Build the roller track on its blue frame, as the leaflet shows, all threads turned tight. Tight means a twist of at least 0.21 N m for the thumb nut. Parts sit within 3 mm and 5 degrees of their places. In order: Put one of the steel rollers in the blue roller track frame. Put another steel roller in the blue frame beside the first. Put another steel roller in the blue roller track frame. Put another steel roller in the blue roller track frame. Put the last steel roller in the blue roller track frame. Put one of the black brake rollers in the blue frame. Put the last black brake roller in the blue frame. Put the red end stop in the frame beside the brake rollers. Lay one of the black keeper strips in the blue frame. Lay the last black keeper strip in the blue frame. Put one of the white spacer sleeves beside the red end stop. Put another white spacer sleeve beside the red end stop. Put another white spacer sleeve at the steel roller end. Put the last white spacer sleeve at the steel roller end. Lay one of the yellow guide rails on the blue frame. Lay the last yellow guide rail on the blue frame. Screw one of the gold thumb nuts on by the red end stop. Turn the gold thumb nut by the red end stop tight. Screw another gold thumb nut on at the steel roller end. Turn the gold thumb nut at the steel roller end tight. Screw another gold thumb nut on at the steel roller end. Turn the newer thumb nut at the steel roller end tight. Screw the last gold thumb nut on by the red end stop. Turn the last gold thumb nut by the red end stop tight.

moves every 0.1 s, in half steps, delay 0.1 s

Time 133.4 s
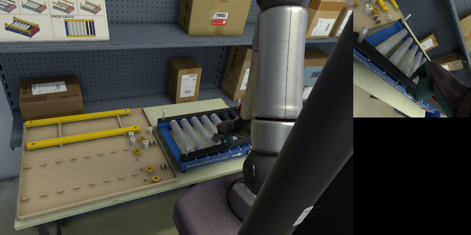C537 R565656422526596511460500592008t515530624i515562625m507545563r490543556l478542551e554519382

hold
hold
R500500498500500502500
hold
hold
R500498498500502502500
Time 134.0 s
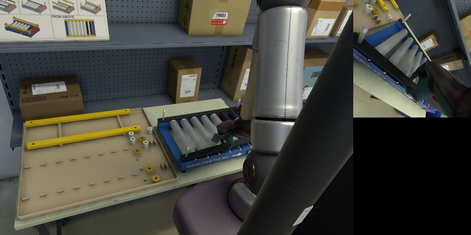C537 R565656422525596511461499592008t515530624i515562625m507545563r490543556l478542551e554519382

R500498498499502504500
R500498500
R500498500497500504500
hold
R502498498
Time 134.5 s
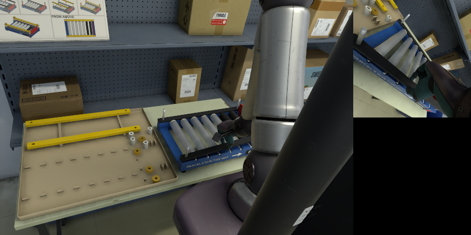C537 R565656422523597510461500592008t515530624i515562625m507545563r490543556l478542551e555519382

R500498498500500502500i506467484
hold
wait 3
R501498496
R503498496500500502500
hold
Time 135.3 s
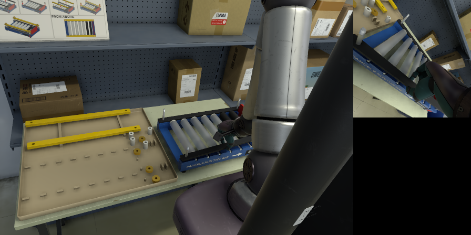C537 R565656422523597510461500592008t515530624i516563625m507545563r490543556l478542551e556519382

R500498498499500504500
R500498500
R500498502497498504500
R500498500
hold
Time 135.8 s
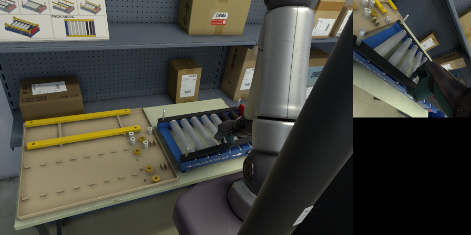C537 R565656422521597509461499592008t516531624i516563625m507545563r490543556l478542551e558519382

R500498498500500502500
hold
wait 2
R500498498
R500498498500500502500
R501498496
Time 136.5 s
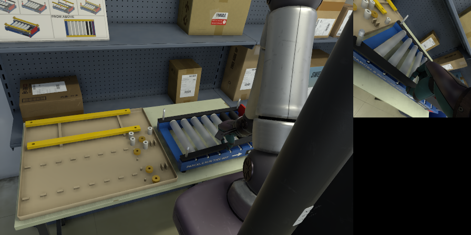C537 R565656422520598509461500592008t516531624i516563625m507545563r490543556l478542551e559518381

hold
R500496498500500502500
R500496500499500504500
R500496502
R500498500497500504500
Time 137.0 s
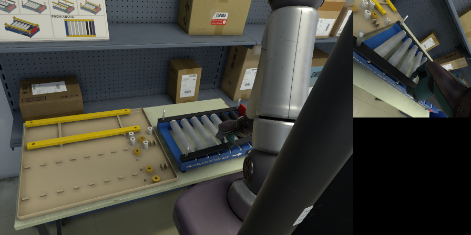C537 R565656422518598508461499592008t516531624i516563625m507545563r490543556l478542551e560518381

hold
R500498498
R500498498500500502500
hold
hold
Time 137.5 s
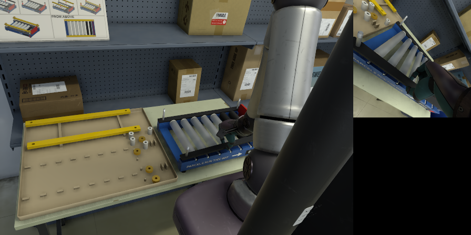C537 R565655422517598507461500592008t516531624i516563625m507545563r490543556l478542551e561518381

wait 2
R500498500
hold
R500498500500500502500
R500498498
R501498496499500504500
R503498496
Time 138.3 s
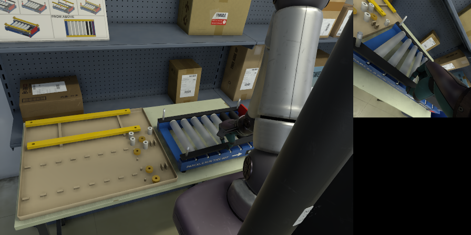C537 R565655422516598507461500592008t516531624i516563625m507545563r490543556l478542551e562518381

hold
R500498498500498502500
R500498500
hold
R500498500500500502500
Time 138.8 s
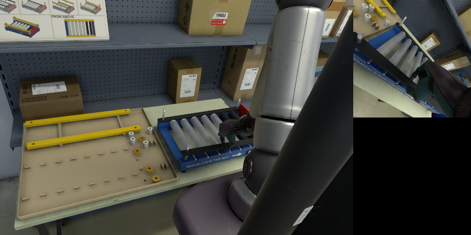C537 R565655422514599507461499592008t516531624i516563625m507545563r490543556l478542551e563518380

hold
R500498498
hold
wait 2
R500500500500500498500
hold
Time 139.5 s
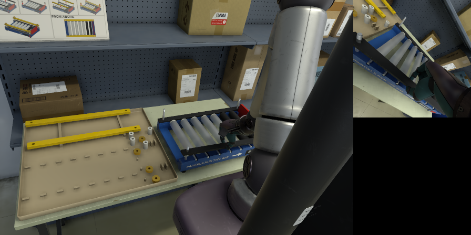C537 R565655422514599507461499592008t516531624i516563625m507545563r490543556l478542551e564518380

R498500498501500496500
R501498496t506534484i506467483
hold
R501498496502498498500
R500500498503500496500
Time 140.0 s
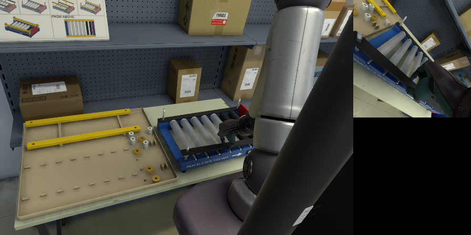C537 R565655422515599507461500592008t516531624i515563625m507545563r490543556l478542551e562518380

hold
hold
hold
hold
hold
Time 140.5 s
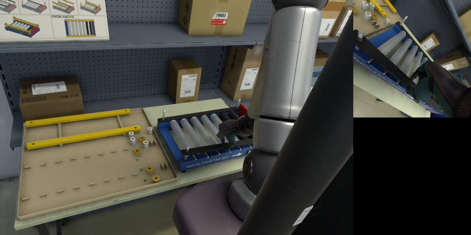C537 R565656422517598508461499592008t516530624i515563625m507545563r490543556l478542551e561518381

R500498500
hold
R500498500500500498500
hold
R500500498503500496500
R501500496
R501500496503500496500t504535484
R500500498501500496500
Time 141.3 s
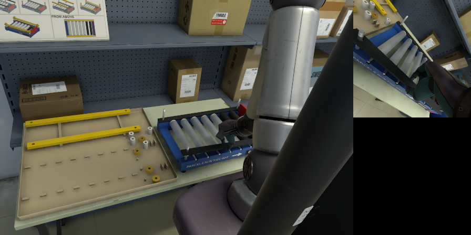C537 R565656422518598508461499592008t516530624i515563625m507545563r490543556l478542551e560518381

hold
hold
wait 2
R500498500
R500498502502500498500
hold
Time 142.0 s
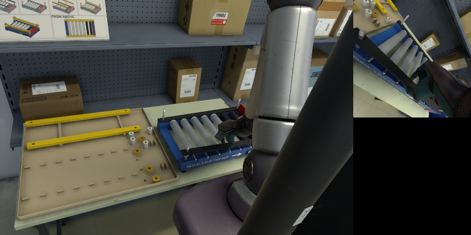C537 R565656422520598509461500592008t516530624i515563625m507545563r490543556l478542551e559518381

R498500498503500496500
hold
R501500496501500496500
R501500496501500496500
hold
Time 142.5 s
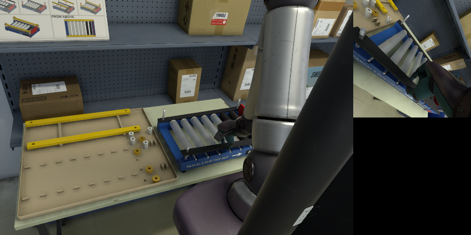C537 R565656422522597510460500592008t516530624i515563625m507545563r490543556l478542551e557519382

R500500498503500496500
hold
hold
hold
R500498500500500500500
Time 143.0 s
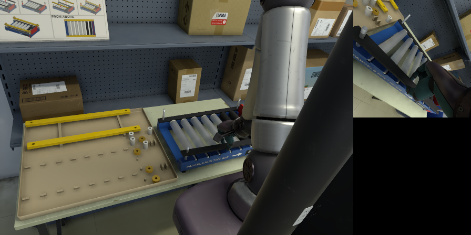C537 R565656422523597511460500592008t516530624i515563625m507545563r490543556l478542551e556519382

hold
hold
R502498498
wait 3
R501498496
R501498496500500498500
hold
R500500500503500496500
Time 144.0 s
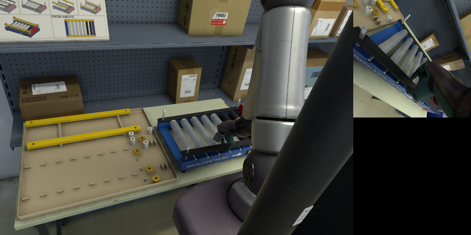C537 R565656422523597511460500592008t516530624i515563625m507545563r490543556l478542551e556519382

hold
hold
R500498498501500496500
hold
hold
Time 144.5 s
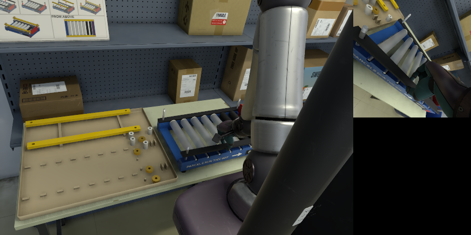C537 R565656422525596511460500592008t516530624i515563625m507545563r490543556l478542551e554519383

hold
hold
R500500500
R500504500
R500508500t503534484
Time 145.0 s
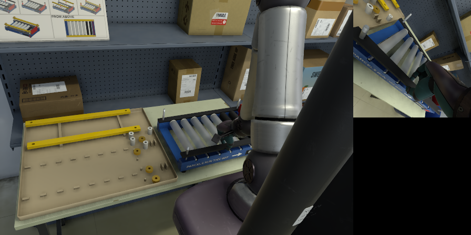C537 R565656422526596511460500592008t516530624i515563625m507545563r490543556l478542551e554519382

R500512500502500498500
R500514498
R501516496
R503516496
R502516498
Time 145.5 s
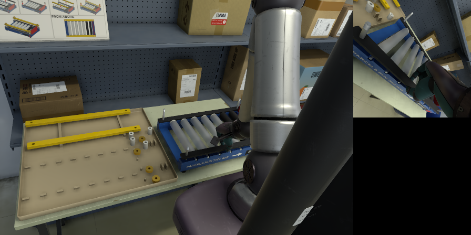C537 R565658422527596512460500592008t515530624i515563625m507545563r490543556l478542551e553522385

R502514500500500498500
hold
hold
hold
R500500498
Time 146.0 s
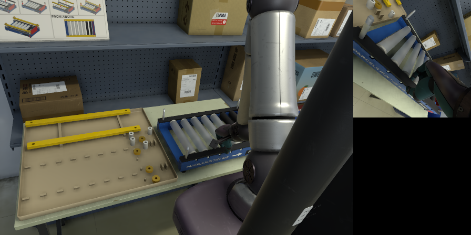C537 R565661422528595512460500592008t515530624i515563625m507545563r490543556l478542551e552524389

hold
hold
Rt501518494i503482494
Rt500499500i500499500
R500498498t500498500i500502500
Rt500496500i500504500
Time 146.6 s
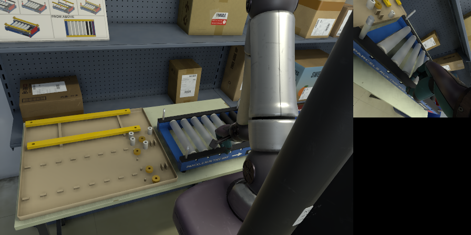C537 R565661422528595512460500592011t515528624i515563625m507545563r490543556l478542551e551524389

hold
R500496498
R500482498t500498500m500499504r500499502l500499501
R500468498t500499500i500501500m500498507r500499504l501498505
R496460499502502502500m500499508r500497505l500499504
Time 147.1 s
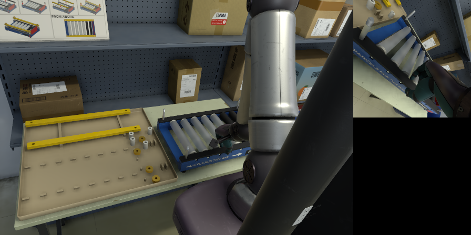C537 R565660422528595512460500592015t515525624i515567625m507544565r490542557l478541551e551524388

R488460502502506502500i500499500m499500508r500498508l501498507
R462470510501514504500t500504500i500495499m499500505
R435478516501522506500t500501501i500499500l501499504
R403486524502532510500t500504500i500495499l500500501
R380490528502540512500t500499500i500502500
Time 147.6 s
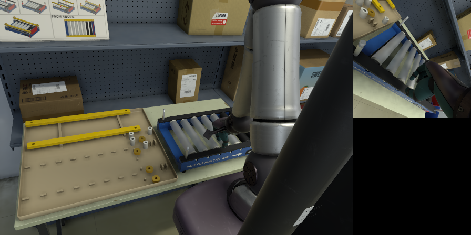C537 R559654424526596511467498594012t515527624i515566625m506543573r490540566l479539559e549518379

R364494530504546515500t500499500m500501501
R358496529504548515500
R363498526504546515500
R369500525502544512500
R388500521502538512500
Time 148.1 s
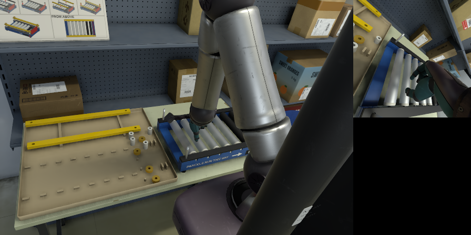C537 R534653430521598506496495600014t515526624i515567625m506544574r490540566l478539559e524520370

R404498518502528510500e359566404
R423496517504522511500e413546436
R437498515505518509500e465520475
R448500512503518509500e506498511
R450502511501518506500e528488530
